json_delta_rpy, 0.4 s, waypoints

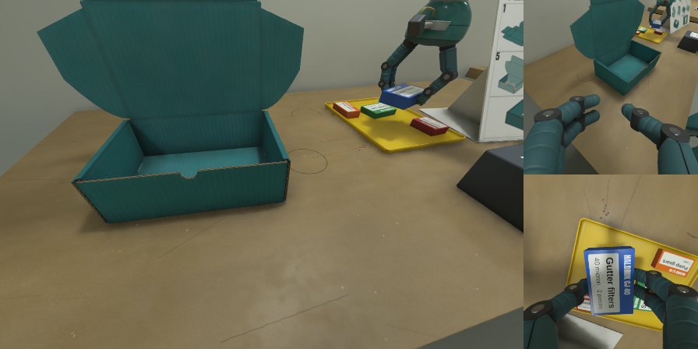R 441 -504 94, 1 0 -100, 99 15 1, 49, tips 0 -33 145, 12 33 147, -12 33 147. L 418 242 192, 34 -74 -58, -91 -42 0, 27, tips 0 23 145, 12 -22 146, -12 -22 146. Base. Head -26 40. Camera 184 -37 234, 69 -34 -64, -44 -90 0

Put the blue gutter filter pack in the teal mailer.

{"right": {"position": {"x": -10.2, "y": 138.6, "z": 40.0}, "rotation": {"roll": 0.1, "pitch": 0.2, "yaw": 22.2}, "grip": 0.27, "thumb": {"thumb_x": 0.0, "thumb_y": 11.2, "thumb_z": -2.1}, "index": {"index_x": 0.0, "index_y": -8.9, "index_z": -1.2}, "middle": {"middle_x": 0.0, "middle_y": -8.9, "middle_z": -1.2}}, "left": {"position": {"x": 0.1, "y": -0.1, "z": -0.5}, "grip": 0.21, "thumb": {"thumb_x": 0.0, "thumb_y": 0.3, "thumb_z": 0.5}, "index": {"index_x": 0.0, "index_y": 0.1, "index_z": 0.5}, "middle": {"middle_x": 0.0, "middle_y": 0.1, "middle_z": 0.5}}, "base": {"forward": 0.0, "left": 0.1, "turn_left": 0.0}, "head": {"pan": 0.2, "tilt": 0.0}}
